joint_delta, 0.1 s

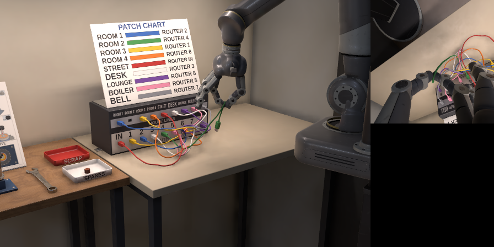R joints -5 -2 8 127 -23 57 -36, 461 64 200, 13 -7 -99, 78 62 6, 0, tips 0 -9 176, 30 94 176, 0 9 178, -30 95 176. Torso joints 773. Base. Camera -402 1373 604, 59 -75 -29, -78 -62 0

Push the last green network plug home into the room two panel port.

R510495492529499477556500t500507497i500500500m500488495r500500500 B500500500
